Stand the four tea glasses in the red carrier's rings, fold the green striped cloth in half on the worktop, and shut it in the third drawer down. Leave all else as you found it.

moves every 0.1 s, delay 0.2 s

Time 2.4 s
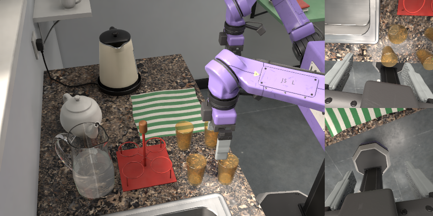C540 R559671512500600500493500600094e604622582 L533661405500600500493500600094e613615380

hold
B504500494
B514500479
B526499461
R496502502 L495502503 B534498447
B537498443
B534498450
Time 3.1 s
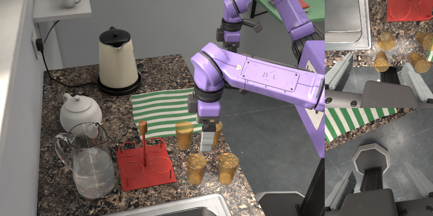C540 R555671519499600500501500600094e605622585 L522661414499600500501500600094e602615382

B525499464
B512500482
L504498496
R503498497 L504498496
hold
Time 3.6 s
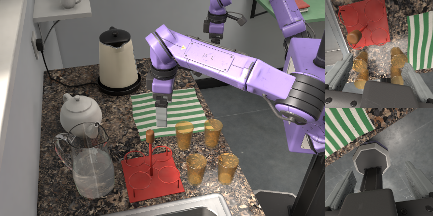C540 R547672533500600500514500599094e607622592 L500661435500600499514500599094e573615393

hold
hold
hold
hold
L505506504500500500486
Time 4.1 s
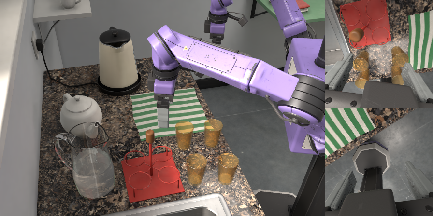C540 R548671533500600500514500599094e607622592 L501661434500600500514500599094e574615392

L508514511
L515525520500499500500
L521534528
L526540533500498500500
L528543535e499500500
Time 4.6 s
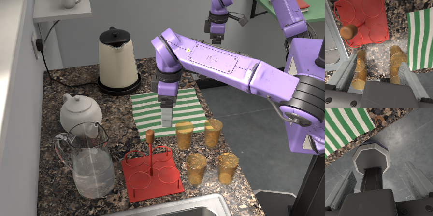C540 R548671533500600500514500599094e607622592 L504666437500600500513500599080e574615392

L526542533501498500500e497501502
L524538530e496502503
L519530524501499500500e497501504
L514521517
L508512510
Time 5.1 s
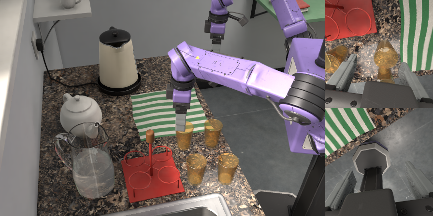C540 R548671533500600500514500599094e607622592 L514682450500600500511500599080e574614392

L504506505
hold
hold
hold
L500508500
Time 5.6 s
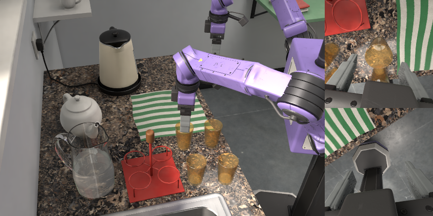C540 R548671533500600500514500599094e607622592 L517686454500600500511500599080e573614394

L500516500
L500525500
L500530500500499500500
L500528500
L500523500e492507499
L500514500
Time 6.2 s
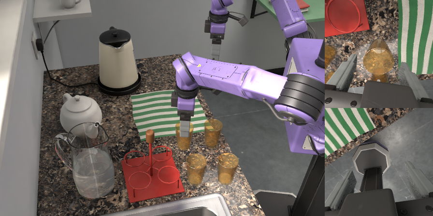C540 R548671533500600500514500599094e607622592 L517692454500600500511500599080e572616394

L500507500
hold
L500501500500500500471
hold
L500501500
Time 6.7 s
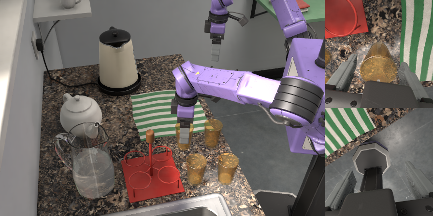C540 R548671533500600500514500599094e607622592 L517699454500600500510500599080e570617394

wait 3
L500499500
L500491500
L496482500
L482473502
L466470504500499500500
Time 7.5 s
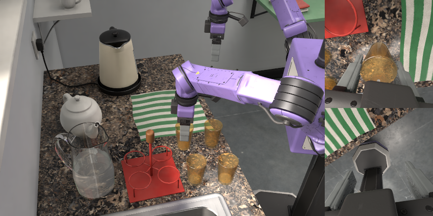C540 R548671533500600500514500599094e607622592 L517698454500600500510500599059e570617394

L450472505500498500500e479507525
L440477503500497500500e473513528
L436481494500497500500e472518526
L438485482500496501500e474520521
L447489466500496501500
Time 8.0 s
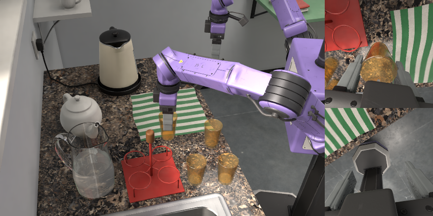C540 R548671533500600500514500599094e607622592 L501687455501600500508500600059e565618401

L456493453500496501500
L467496446500497501500
L474498447500497501500
L482499456
L488500467
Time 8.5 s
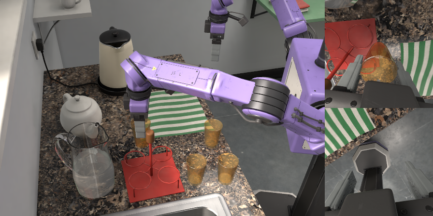C540 R548671533500600500514500599094e607622592 L482684441501600500503500600059e557625405

L493500481
hold
hold
hold
hold
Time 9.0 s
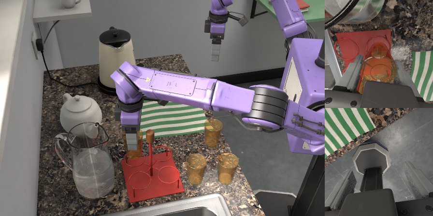C540 R548671532500600500514500599094e607622592 L478684430500600500502500600059e557628401

L500507500
L500516500e498506494
L500526500
L500530500
L500528500
L501522500
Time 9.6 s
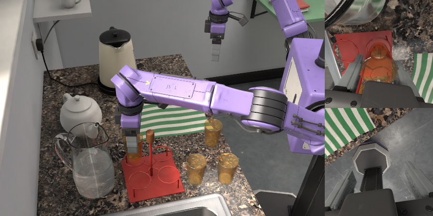C540 R548671533500600500514500599094e607622592 L478688430500600500502500600059e556629400

L501516500
L501512500500500500515
L500508499
hold
L500502500
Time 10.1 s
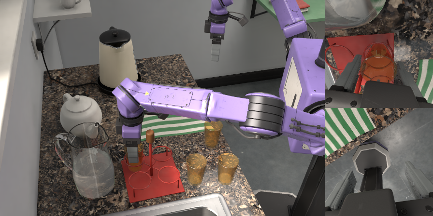C540 R548671533500600500514500599094e607622592 L478696430500600500502500600075e555631399

L500499500
L501489500
L500475500
L500456500
L500441500e505487510
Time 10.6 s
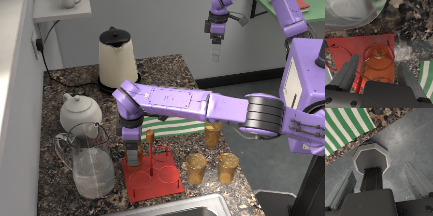C540 R548671533500600500514500599094e607622592 L478697430500600500502500600074e555631399

L501431500e505487514
L502427499e504488516
L510431493
L520439484
L535458472
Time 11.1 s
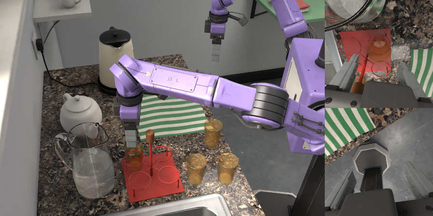C540 R548671533500600500514500599094e607622592 L478675430500600500502500600074e557627403

L548478463
L559498463e551486440
L565512470e553495437
L568523483e552503441
L569530495e546513445
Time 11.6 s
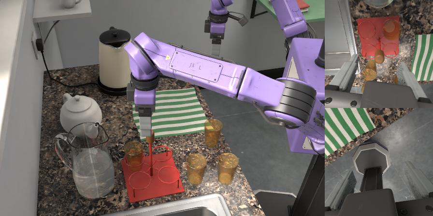C540 R548671533500600500514500599094e607622592 L491659420499600500502500600074e569618392

L569535503e537527446
L569537506e528542446
L568538506e521553449
L567537506500500499506e517560454
L564535506e513562462
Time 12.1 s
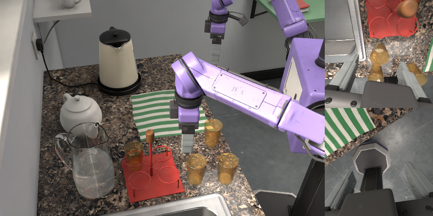C540 R548671533500600500514500599094e607622592 L517670416499600500502500600074e586625369

L559532506e510560470
L548526505e507550479
L536520504e505537487
L522512502e503523493
hold
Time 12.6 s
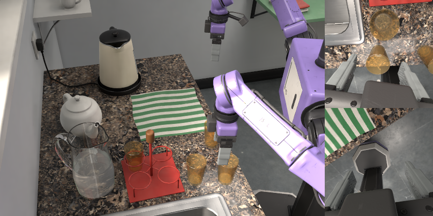C540 R548671533500600500514500599094e607622592 L541683418499600500502500600080e592648354

hold
hold
hold
L501508501
L501516501
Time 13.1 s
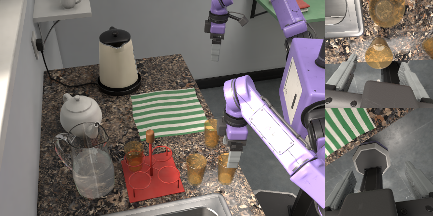C540 R548671533500600500514500599094e607622592 L547686418500600500502500600080e593654352

L501526501
L500530500
L500529500
L500523500500500500471
L501515500
